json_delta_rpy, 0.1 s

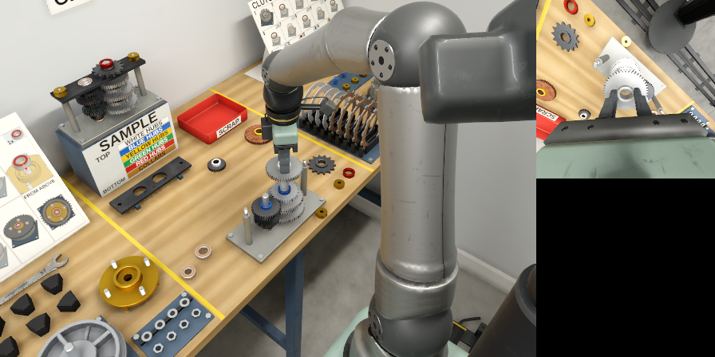R 431 -178 174, 0 0 -100, -71 70 0, 29. Base. Camera -32 361 816, 49 -52 -70, -75 -66 -3

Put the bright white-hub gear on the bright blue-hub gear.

{"arm": {"position": {"x": 0.5, "y": -0.7, "z": -3.1}, "grip": 0.16}}
